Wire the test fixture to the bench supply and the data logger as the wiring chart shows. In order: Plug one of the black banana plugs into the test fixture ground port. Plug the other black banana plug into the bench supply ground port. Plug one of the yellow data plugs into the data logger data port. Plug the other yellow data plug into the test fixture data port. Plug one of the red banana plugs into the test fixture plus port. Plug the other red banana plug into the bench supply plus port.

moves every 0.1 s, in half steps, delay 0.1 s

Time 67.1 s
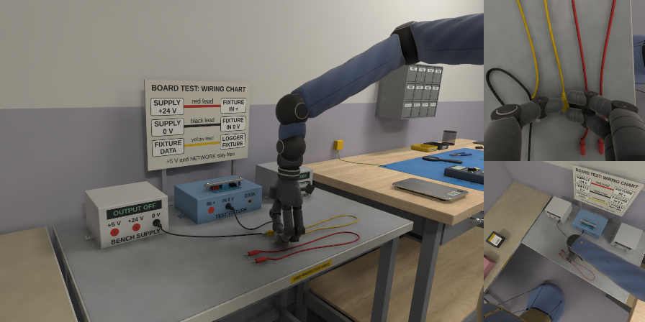C514 R530607464499600499532500405002t500487658i515512660m485512660e620468500

R499498504501494499500
Rt500498501
Rt500500499m500500501
hold
hold
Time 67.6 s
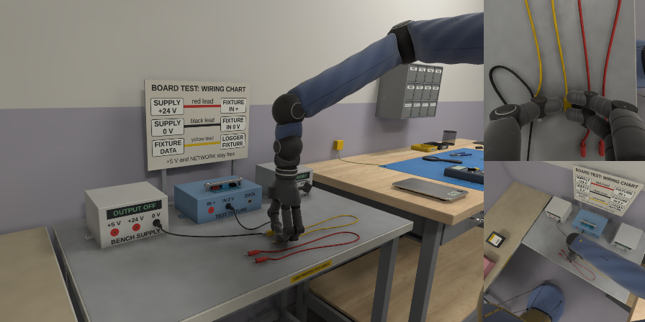C514 R530607465500600500535500406003t500486659i515512660m485512660e617468500

hold
hold
R503498500496500513500t500497500i500503500m500504501
R506498500492498525500m500505501
R510498501490496530500
R507498496492496528500m500504501
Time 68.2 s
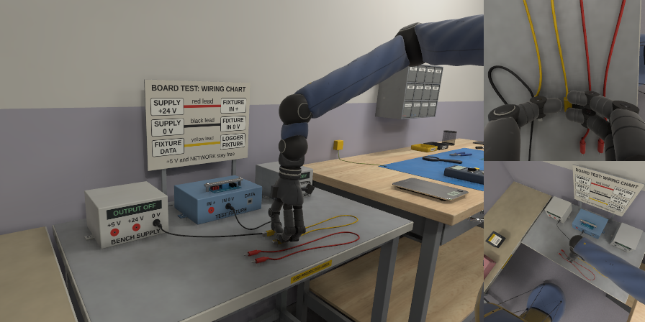C514 R530608465492600497535500406007t500484658i515514660m485513660e627470501

R504498493492496525500
R503498492492494523500m500501500
R504498493493488516500
R504498493497480506500m500499499e521500498
R501500493503480494500
